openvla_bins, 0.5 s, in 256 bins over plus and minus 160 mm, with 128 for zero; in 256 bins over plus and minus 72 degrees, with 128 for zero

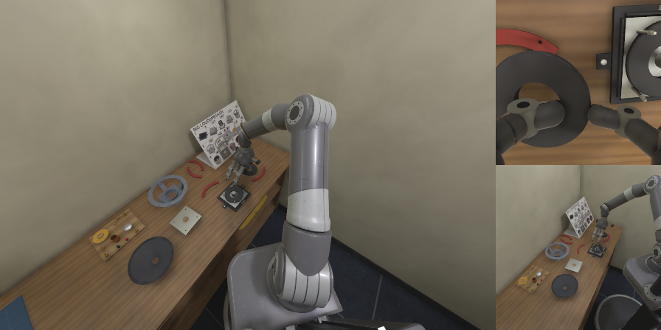R -22 38 997, -5 70 72, -68 50 -53, 22, tips 0 -26 160, 30 101 173, 0 19 160, -30 102 173. Base. Camera 864, 0 -66 -75

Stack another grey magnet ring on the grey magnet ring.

82 178 62 125 122 126 12 128 130 126 128 125 129 128 125 126 128 125 129 128 128 128
